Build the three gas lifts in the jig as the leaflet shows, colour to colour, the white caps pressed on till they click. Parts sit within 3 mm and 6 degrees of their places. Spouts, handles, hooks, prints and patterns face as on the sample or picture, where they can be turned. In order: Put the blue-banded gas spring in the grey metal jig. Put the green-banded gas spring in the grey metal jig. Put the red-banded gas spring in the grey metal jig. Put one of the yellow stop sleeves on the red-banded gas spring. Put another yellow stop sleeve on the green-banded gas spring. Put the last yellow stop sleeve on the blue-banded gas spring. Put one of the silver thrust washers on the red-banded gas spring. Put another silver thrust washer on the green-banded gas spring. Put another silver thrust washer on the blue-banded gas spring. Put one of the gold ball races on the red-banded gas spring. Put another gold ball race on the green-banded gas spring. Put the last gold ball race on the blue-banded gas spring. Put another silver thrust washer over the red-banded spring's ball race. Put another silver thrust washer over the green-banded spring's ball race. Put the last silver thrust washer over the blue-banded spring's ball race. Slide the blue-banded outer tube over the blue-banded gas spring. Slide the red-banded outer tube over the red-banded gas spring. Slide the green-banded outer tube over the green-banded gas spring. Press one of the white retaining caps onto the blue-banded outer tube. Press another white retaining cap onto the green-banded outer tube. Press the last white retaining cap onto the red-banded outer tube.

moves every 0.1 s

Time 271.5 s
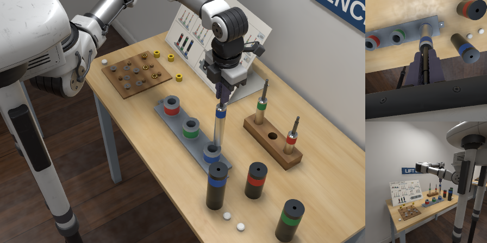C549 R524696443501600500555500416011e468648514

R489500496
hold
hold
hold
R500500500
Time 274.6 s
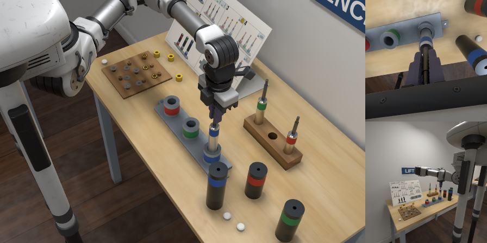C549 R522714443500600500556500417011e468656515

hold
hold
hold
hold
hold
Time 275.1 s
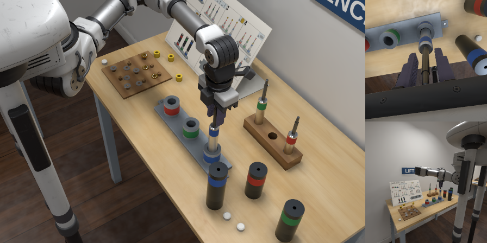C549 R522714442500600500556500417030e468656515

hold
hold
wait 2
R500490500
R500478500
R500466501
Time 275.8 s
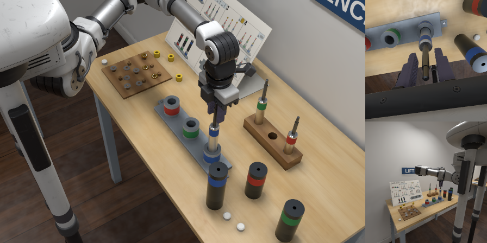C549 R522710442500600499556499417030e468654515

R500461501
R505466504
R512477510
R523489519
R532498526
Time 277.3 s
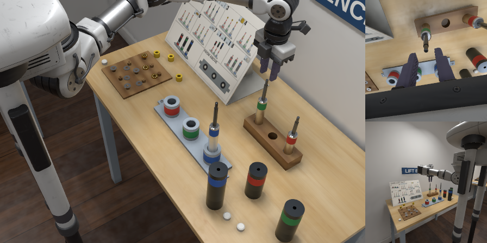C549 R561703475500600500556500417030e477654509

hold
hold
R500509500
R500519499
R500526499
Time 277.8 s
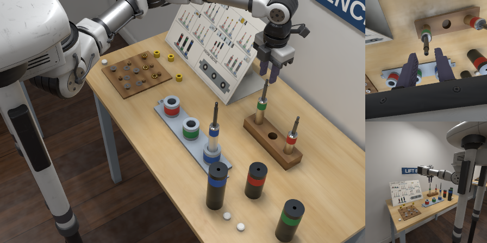C549 R561707475500600500556500417030e477656509

R500527499
R500528500
R500527500
R500524500
R500518500
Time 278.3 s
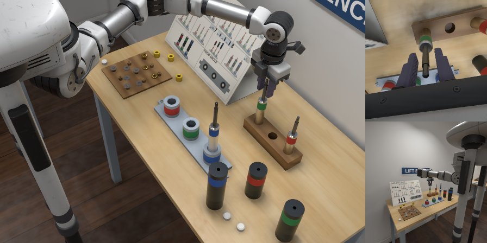C549 R561720475500600500556500417030e477662510

R500510500
hold
hold
R500500500500500500470
hold
hold
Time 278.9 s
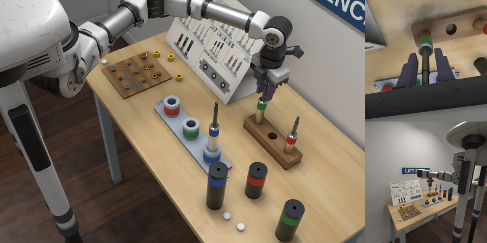C549 R561724475500600500556500417023e477664510

hold
hold
hold
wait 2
R500489500
R500479500
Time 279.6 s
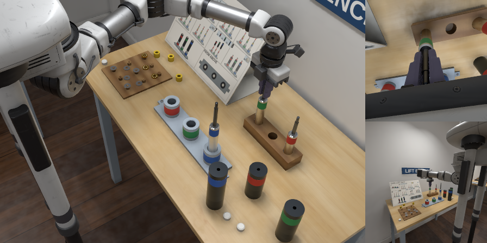C549 R561721475500600500556500417011e477663510

R500469500
R496466499
R485469498
R471476497
R459482495e471495517
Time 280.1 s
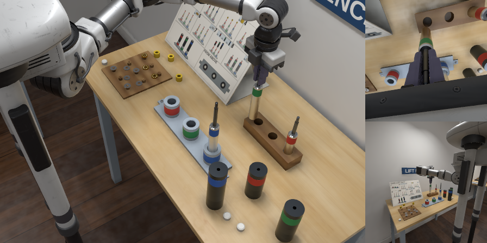C549 R553707474501600500556500417011e473655512

R451486494
R447490493
R446493493
R446495493
R446497493
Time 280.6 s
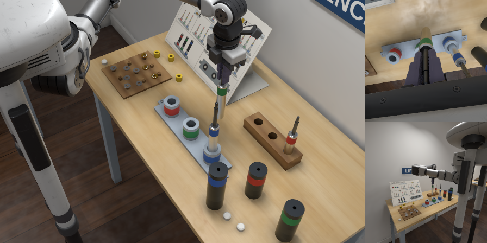C549 R525703470501600500556500417011e453654521

R449500493
R454502493
R465502495
R476502497
R488501498
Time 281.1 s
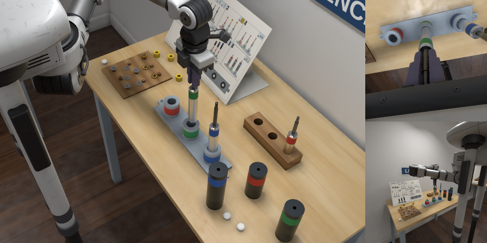C549 R507705467500600500556500417011e438654525

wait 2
R500499500
hold
R500501500
R500503500
R500504500
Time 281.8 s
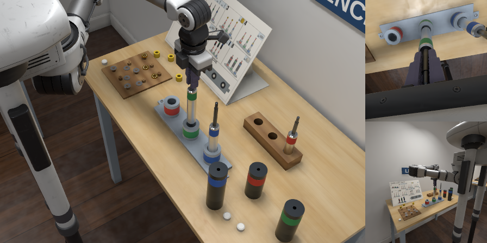C549 R506705467500600500556500417011e437655525

R500504500
R500504500
R499504500
R499504500
R500504500
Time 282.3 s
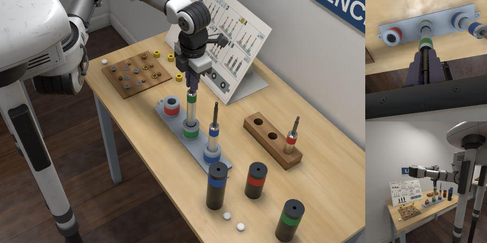C549 R506708467500600500556500417011e437656525

R500504500
R500503500
R500502500
R500500500
hold
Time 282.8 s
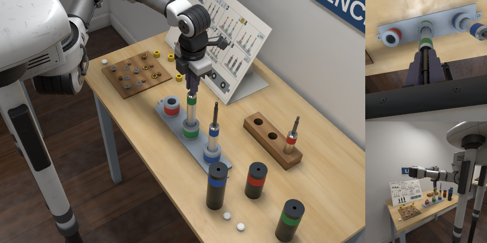C549 R506710467500600500556500417011e437657525

hold
R500506500
R500515500
R500520499
R500520500
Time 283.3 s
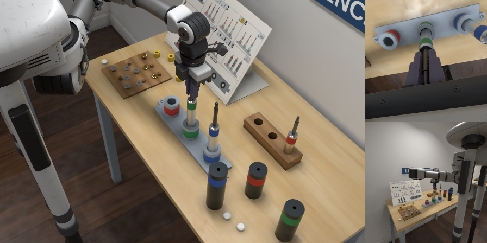C549 R506717467500600500556500417011e437660525

R500518500
R499515500
R499509499
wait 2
R500501500500500500519
hold
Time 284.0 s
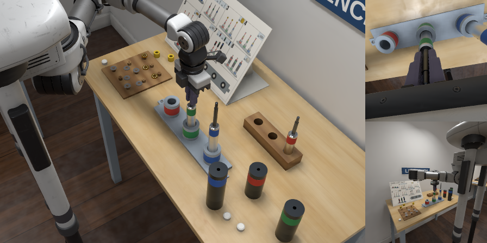C549 R506722467500600501556500417011e437663525

hold
hold
hold
hold
hold
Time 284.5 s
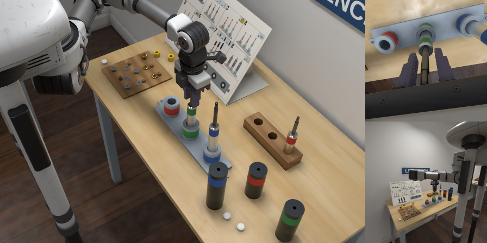C549 R506722467500600501556500417030e437663525

hold
hold
hold
hold
hold
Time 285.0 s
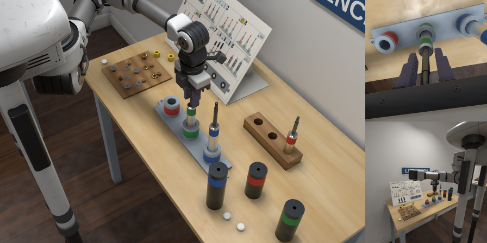C549 R506722467500600501556500417030e437663525

hold
hold
hold
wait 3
R500489500
R500477500
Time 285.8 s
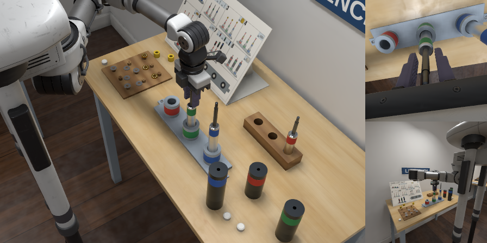C549 R506721467500600500556500417030e437662525

R500465500
R501458500
R503455500
R507457498
R518463494
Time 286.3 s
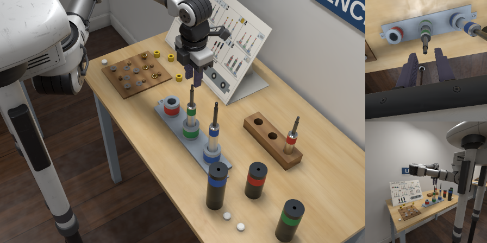C549 R507700467501600500556500417030e438651524

R531472490
R543484487
R550494485
R553499484
R553501484
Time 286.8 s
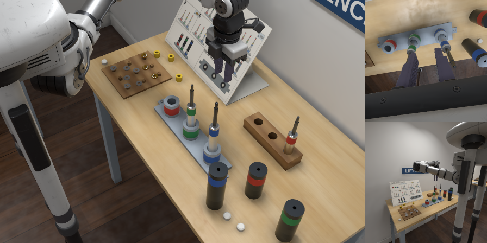C549 R529691460500600500556500417030e460645517

R553501484
R553501484
R554501484
R554501484
R553501484
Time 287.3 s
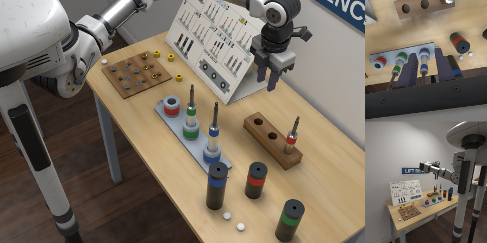C549 R557691452500600500556500417030e483645503

R552503485
R547512487
R539523489
R525535493
R513540497
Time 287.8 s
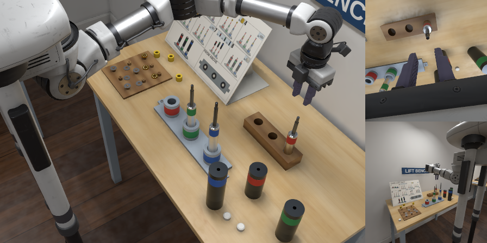C549 R577697445500600500556500417030e499650487

R505536500
R501526500
R500514500
hold
hold
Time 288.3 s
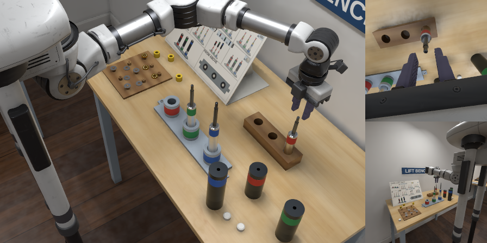C549 R579711445501600500556500417030e499656487

hold
R500509500
R500519500
R500526500
R500527500
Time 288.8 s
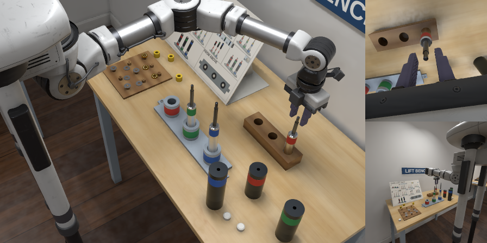C549 R580719445501600500556500417030e499659488

R500528500
R500528500
R500524500
R500518500
R500510500
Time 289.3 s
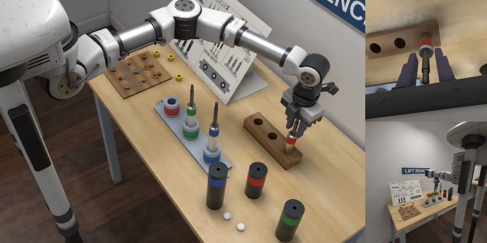C549 R579731445501600500556500417030e500665488

R500503500
hold
R500500500500500500470
hold
R500500500
hold
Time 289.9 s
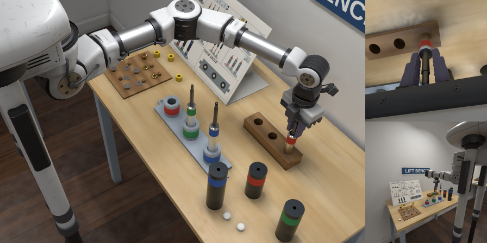C549 R579731445501600501556500417014e500665488

hold
hold
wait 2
R500489500
R500478500
R500468500
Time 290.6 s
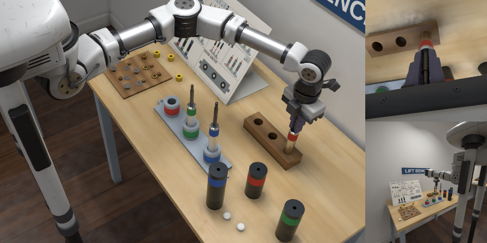C549 R580726445501600500556500417011e500663488

R496466502
R487470507
R477478513
R465485520e474495531
R457490524e465497537
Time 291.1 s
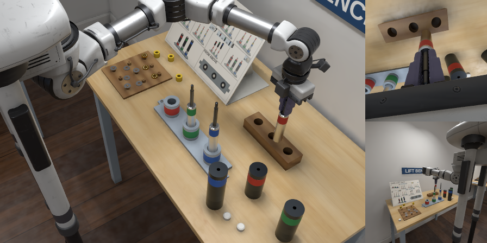C549 R568714451501600501556500417011e492657496

R453494526
R452495526
R452496526
R452496526
R452497526
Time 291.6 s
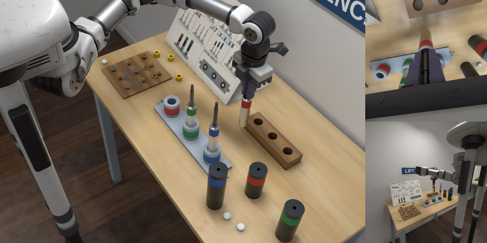C549 R543712464501600501556500417011e470655514

R452497526
R452497526
R452497526
R452497526
R453497526
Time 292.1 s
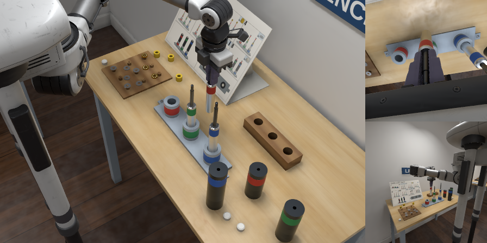C549 R518711478501600501556500417011e443654524

R452498525
R452499524
R454501522
R459502520
R469502516
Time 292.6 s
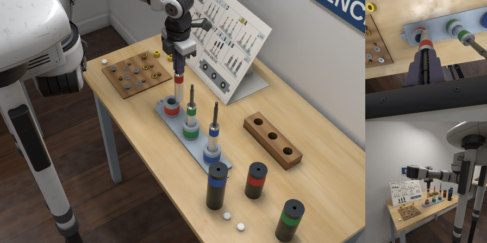C549 R495711489501600501556500417011e414656525

R479502511
R489501505
hold
hold
hold
R500500500
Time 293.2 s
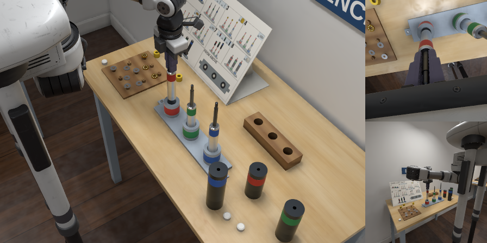C549 R491712491500600501556500417011e406657524

R500502500
R499504500
R499504500
R500504500
R500504500
